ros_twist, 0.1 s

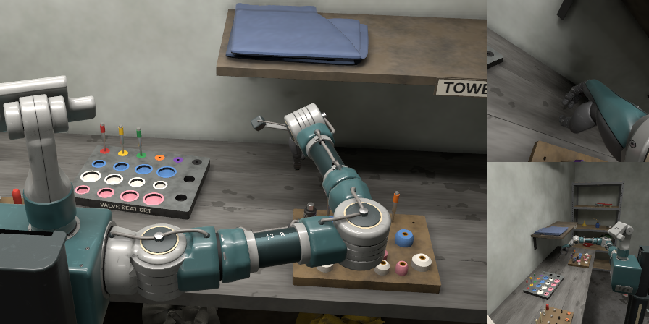R 590 -406 135, 15 0 -99, 98 -11 15, 21, tips 15 28 125, 24 65 125, 6 65 125, -10 40 66, -21 39 60. Base. Camera -797 -336 1058, 83 3 -56, 5 -100 2

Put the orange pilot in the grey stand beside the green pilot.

twist: {linear: {x: -0.075, y: -0.225, z: 0.001}, angular: {x: 0.02, y: 0.07, z: -0.21}}
gripper: {position: 0.021}
thumb: {thumb_x: 0.000, thumb_y: 0.000, thumb_z: 0.000}
index: {index_x: 0.000, index_y: 0.000, index_z: 0.000}
middle: {middle_x: 0.000, middle_y: 0.000, middle_z: 0.000}
ring: {ring_x: 0.000, ring_y: 0.000, ring_z: 0.000}
little: {little_x: 0.000, little_y: 0.000, little_z: 0.000}
cmd_vel: {linear: {x: 0.000, y: 0.000}, angular: {z: 0.00}}
